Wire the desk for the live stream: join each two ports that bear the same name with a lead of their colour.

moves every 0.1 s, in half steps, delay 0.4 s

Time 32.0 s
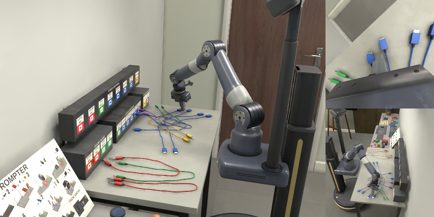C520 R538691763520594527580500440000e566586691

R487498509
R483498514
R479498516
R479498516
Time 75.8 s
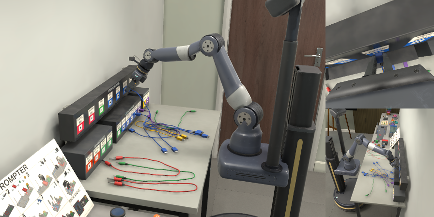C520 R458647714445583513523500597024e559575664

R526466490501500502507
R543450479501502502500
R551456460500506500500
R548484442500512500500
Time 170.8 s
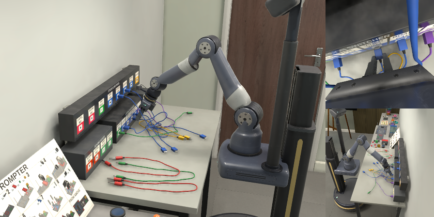C520 R472683702454588510523500597019e556577664

R506502499
R506502499501500502500
hold
R502500499501500502500
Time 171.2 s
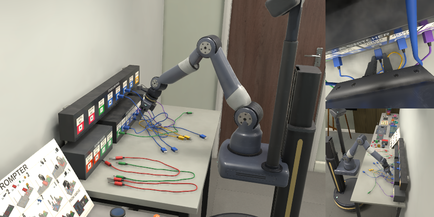C520 R473683701453588511522500597019e556577664

hold
hold
R501498502
hold
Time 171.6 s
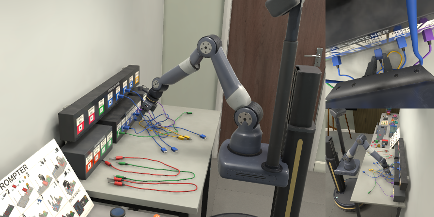C520 R473684701453587511523500597019e557577664

hold
hold
R498498501
R494498501
R490498503
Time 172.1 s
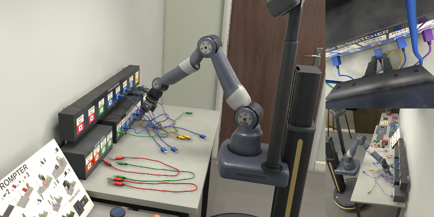C520 R473684701452587511522500597019e557577664

R489500504
R486500503
R478500505
R470500507502500504500
R474500507503500505500
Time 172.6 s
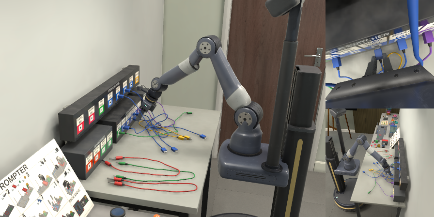C520 R472684702452587511523500597019e556577664

R471500509502500508500
R463500511503498510500
R463500511
R465500510
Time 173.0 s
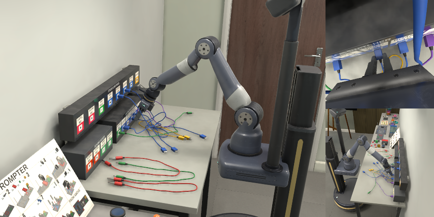C520 R470684702453588511523500597019e554579664

hold
hold
R484500504503500505500
R500498500501500502500
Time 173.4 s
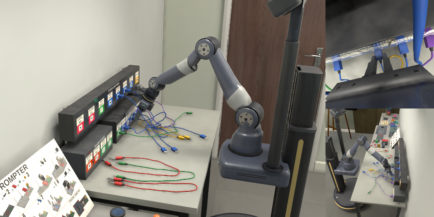C520 R469683702453588511522500597019e554579665

R504498498
hold
R502498499500500500500
hold
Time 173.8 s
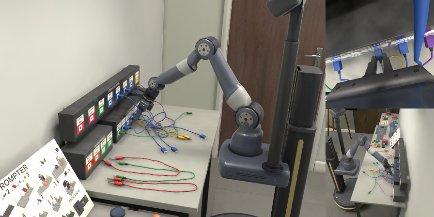C520 R469683702454588511522500597019e554579665

hold
R502498499500500500510
R504498498500500500506
hold
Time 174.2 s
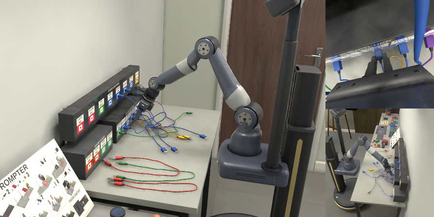C520 R469683702453588511522499597019e554578664

hold
R504500500
R522500495
R538500491501500502500
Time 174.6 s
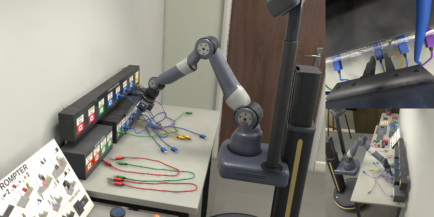C520 R470683702454588511522499597025e554578664

R530500493
hold
R502500499
R502498499500500500482
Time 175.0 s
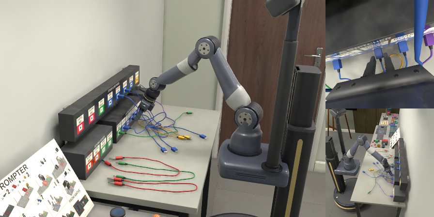C520 R472684702454588511523499597025e556577664

hold
hold
hold
R498500501
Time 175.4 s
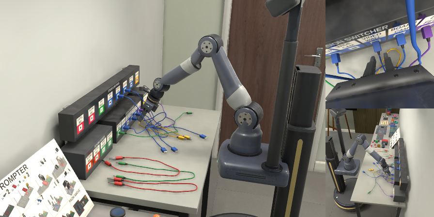C520 R475684701453587512523499597025e558576663

R494500501
R490500503
R494500501
hold
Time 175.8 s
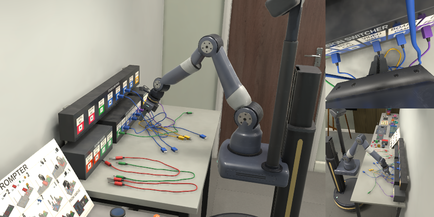C520 R475684701453587512523499597004e558576663

hold
R492500502499500503500
R484502504500500504500
R478502505501500506500
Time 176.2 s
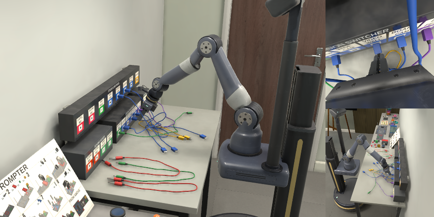C520 R474684701453587512523499597005e557576664

R472502506
R472502506503500505500
hold
hold
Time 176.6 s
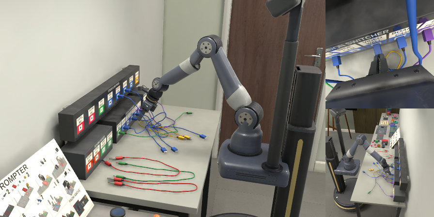C520 R473684701452587511523500597005e557577664

R482498505502500504500
R492498502501500502500
R502498499
R510500497498498501500
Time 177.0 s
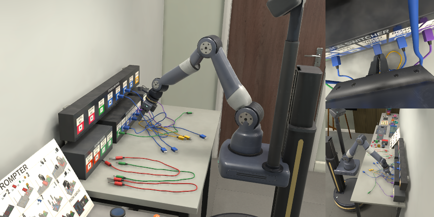C520 R473684701452587512523499597006e556577664

R510500497
R505500497500500500500
hold
R502500499
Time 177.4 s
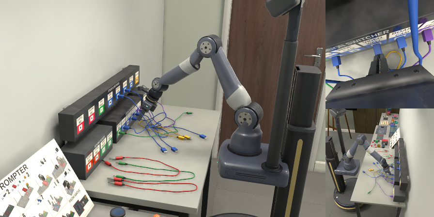C520 R473684701452587512523499597006e557577664

hold
hold
R502498499500500500527
hold
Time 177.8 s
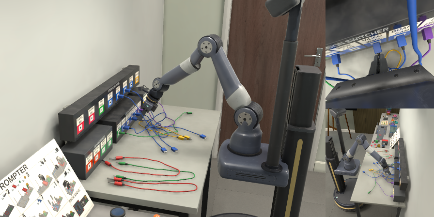C520 R474684701453587512522499597005e557576663

hold
hold
hold
hold
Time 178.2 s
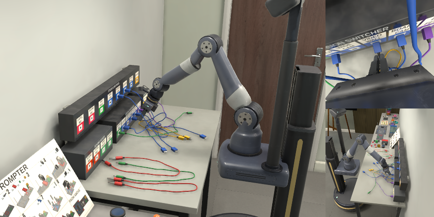C520 R475684701453587511522499597010e557576663

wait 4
R504488500
R508472498500500500511
R514446497500498500500
R520422496500494500500
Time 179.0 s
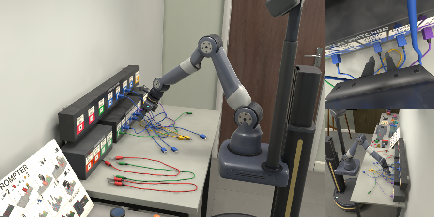C520 R475684701453587511522499597032e557576663

R528408494501482502500
R535402490499468503500
R546404484498452501500
R557410480499438503500
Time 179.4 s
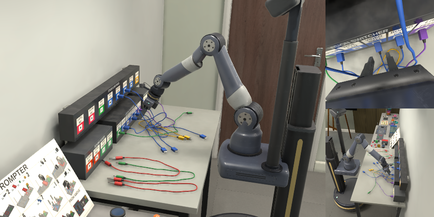C520 R476678700453587511522499598041e561573662

R573426476499432503500
R589442474497430504500
R598470471497430504500
R606494469496428502500
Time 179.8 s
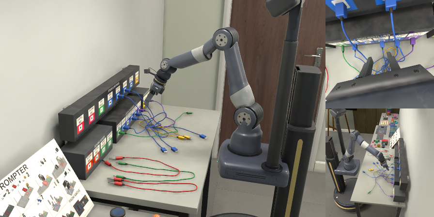C520 R484657698450587500499499600043e575566657

R608518468496428502500
R606532469496428502500
R604544470496428500500
R603552471496428500500
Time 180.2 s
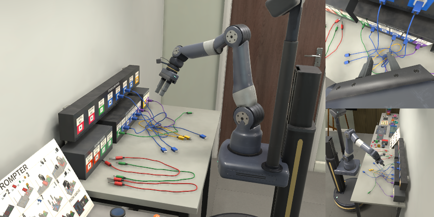C520 R502645693454585475450498587043e586562655

R600560470496428500500
R593564470495428498500
R587572468496430497500
R578578467497438499500
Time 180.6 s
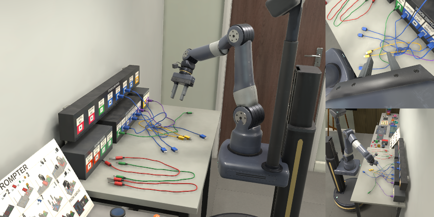C520 R525650687472584454413498549043e589562656

R561580469497454499500
R545578471499468498500
R528566476502484499500
R514554481500494500500
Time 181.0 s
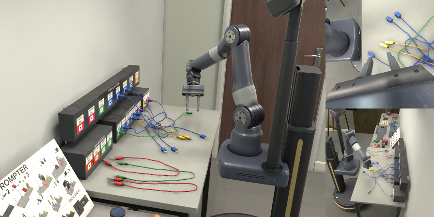C520 R545664681500583444400499497043e586564661

R507538487500498500500
R502522492
hold
R500502500
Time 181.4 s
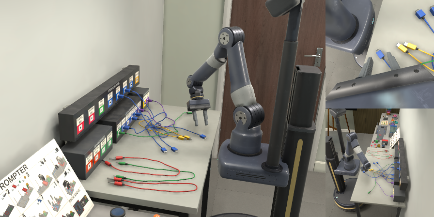C520 R555681675515582445404499472043e580567666

R500500500
hold
hold
hold
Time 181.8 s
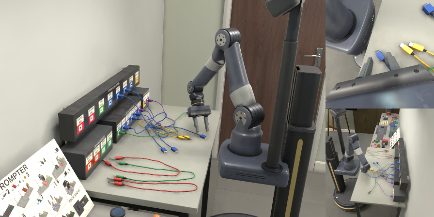C520 R556687673516582445404499471043e577569669

hold
hold
R498500501
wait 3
R503510496
R505518493500502500500
